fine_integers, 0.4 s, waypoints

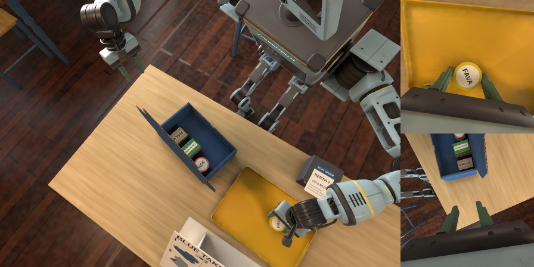R 590 -266 259, 1 30 -95, 100 -1 0, 40. L 562 430 23, 22 -1 -98, -1 -100 1, 64. Base. Camera 734 229 946, -21 -25 -94, -72 69 -2
58979,-26599,25902,-20722,-20454,-3205,4029,56195,42966,2273,31133,-128,3446,6350,0,0,0

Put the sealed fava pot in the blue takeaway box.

58981,-26595,25896,-20721,-20453,-3203,4029,56190,42968,2271,31130,-127,3448,4733,-6,-5,-1
